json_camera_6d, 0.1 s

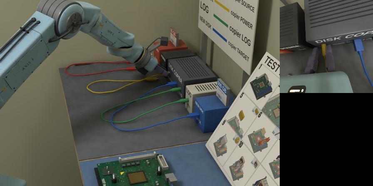R 84 -70 1543, 75 46 47, 25 45 -86, 21. Camera 723, -1 -88 -47
{"arm": {"position": [0.084, -0.070, 1.543], "rotation": [0.604, -0.765, -0.223, 0.255, 0.451, -0.856], "gripper": 0.021}}

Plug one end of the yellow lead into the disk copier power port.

{"arm": {"position": [0.077, -0.080, 1.534], "rotation": [0.605, -0.764, -0.225, 0.251, 0.452, -0.856], "gripper": 0.021}}
